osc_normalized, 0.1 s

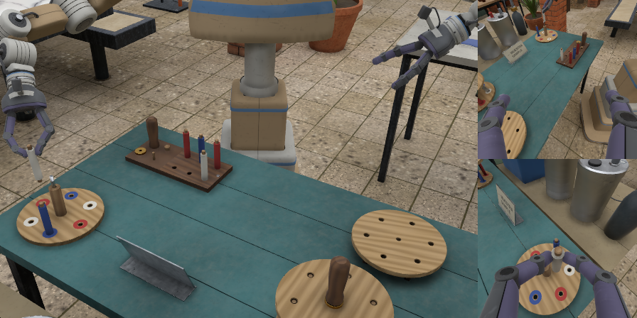R 578 -511 187, 71 25 -65, 32 -95 -1, 10, tips 0 -13 145, 0 13 146. L 432 278 319, 8 -82 -56, -100 -6 -5, 126, tips 0 75 146, 0 -74 147. Base. Camera 1457 -38 776, -82 -2 -57, -2 100 0

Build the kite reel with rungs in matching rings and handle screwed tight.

[0.075, -0.064, -0.083, 0.004, 0.003, -0.070, 1.00, 0.000, 0.000, 0.000, 0.000, 0.000, 0.000, 0.000, 0.000, 0.000, 0.000, 0.000, 0.000, -1.00, 0.000, 0.000, 0.000, 0.000, 0.000, 0.000, 0.000, 0.000, 0.000]
